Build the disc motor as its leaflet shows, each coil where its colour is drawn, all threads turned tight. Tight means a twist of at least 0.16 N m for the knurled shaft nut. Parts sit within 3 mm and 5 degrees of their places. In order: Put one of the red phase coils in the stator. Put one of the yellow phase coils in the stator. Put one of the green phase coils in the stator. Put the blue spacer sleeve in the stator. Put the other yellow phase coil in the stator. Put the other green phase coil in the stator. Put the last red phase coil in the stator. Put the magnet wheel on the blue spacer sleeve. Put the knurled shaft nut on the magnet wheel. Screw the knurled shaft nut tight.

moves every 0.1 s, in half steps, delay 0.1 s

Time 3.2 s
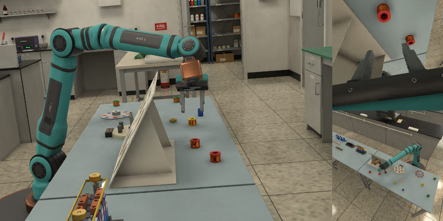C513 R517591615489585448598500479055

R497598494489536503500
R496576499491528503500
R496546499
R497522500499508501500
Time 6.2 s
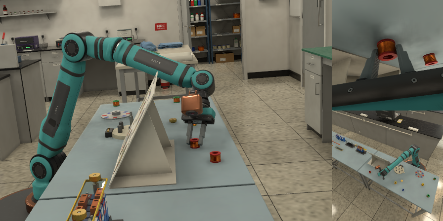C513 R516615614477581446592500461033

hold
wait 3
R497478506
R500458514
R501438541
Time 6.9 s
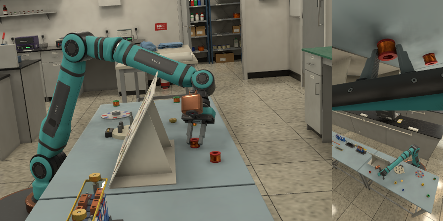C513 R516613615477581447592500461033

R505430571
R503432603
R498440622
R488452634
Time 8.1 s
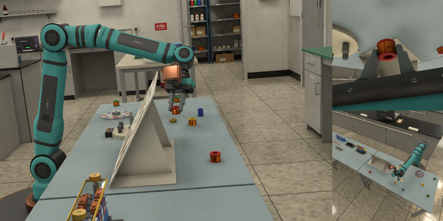C513 R497596668478581446592500461033

R366506563
R368512548
R379518536
R406524524
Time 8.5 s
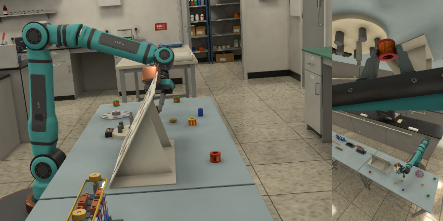C513 R476598677478581446592500461033

R436526515
R466518508
hold
hold
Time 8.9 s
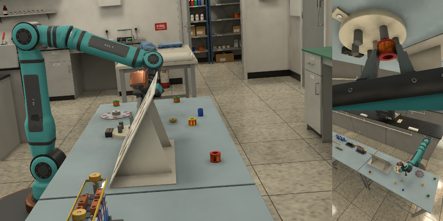C513 R468601679477581446592500461033

R497498500
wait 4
R497498500
hold
hold
R499506499
R499514499
R499522499
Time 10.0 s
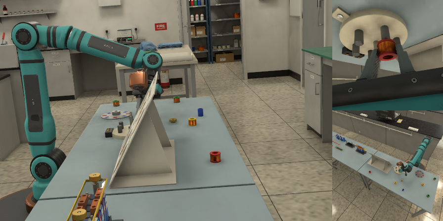C513 R468602679477581447592500461033

R499524499
R499530501
R499536501
R499534501
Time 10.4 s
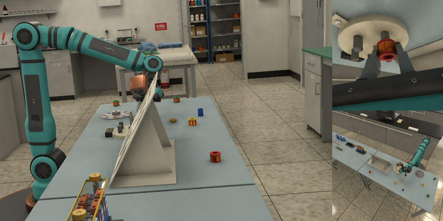C513 R468607679477581446592500461033

R499528501
hold
hold
hold
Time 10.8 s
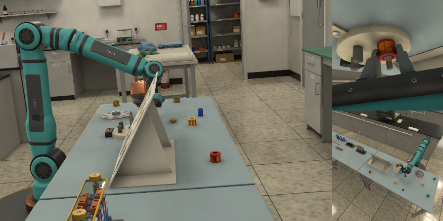C513 R468611679477581446592500461033

hold
R499500501500500500511
hold
hold
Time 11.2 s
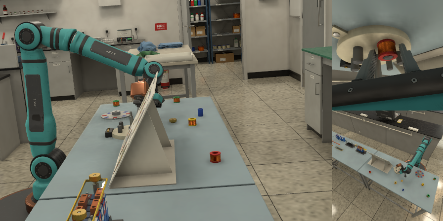C513 R468612679477581446592500461044

hold
R497496500
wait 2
R497478500
R501460501501500499500
R513448504507500496500
R530448507516500493500
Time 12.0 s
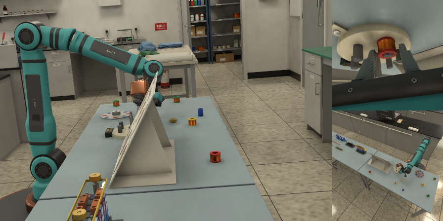C513 R468608679477582447592500461044

R563460514526500489500
R596470518531500486511
R624482524537500484500
R640490526540500484500
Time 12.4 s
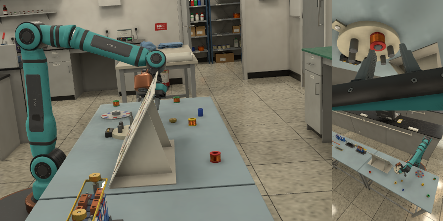C513 R479602681483589459592500461055

R645500529541500482500
R647508528541500482500
R640516529540500481500
R623524526538500482500
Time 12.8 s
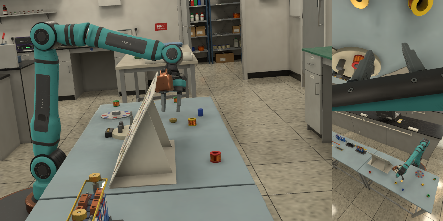C513 R503602686491598480592501461055

R592530520533500485500
R558532514526500489500
R528522509
R510510504509500494500
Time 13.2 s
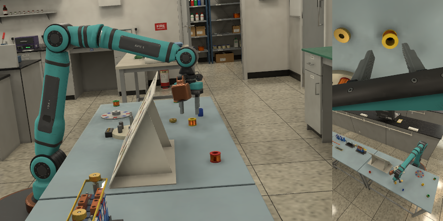C513 R518607688498600498592501461055

R500502503503500497500
R499500501
hold
hold
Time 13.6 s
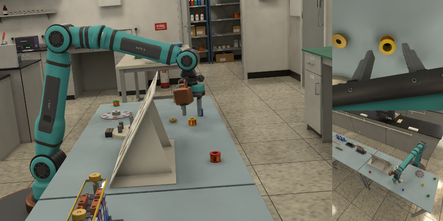C513 R519608689500600500592500461055

hold
R497508503
R497520503
R497532503
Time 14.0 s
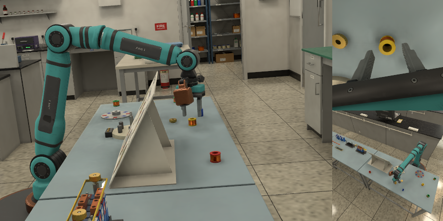C513 R519610689500600500592500461055

R499538501
R499536501
R499528501
R497516503
